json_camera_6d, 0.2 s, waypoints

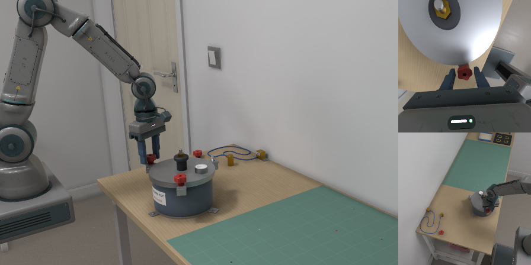R -150 76 1423, 5 95 31, -61 28 -74, 45. Camera 645, -5 -95 -31
{"arm": {"position": [-0.150, 0.076, 1.423], "rotation": [0.788, 0.154, -0.596, -0.613, 0.275, -0.740], "gripper": 0.045}}

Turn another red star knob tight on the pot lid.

{"arm": {"position": [-0.150, 0.076, 1.424], "rotation": [0.567, 0.229, -0.791, -0.822, 0.217, -0.527], "gripper": 0.028}}
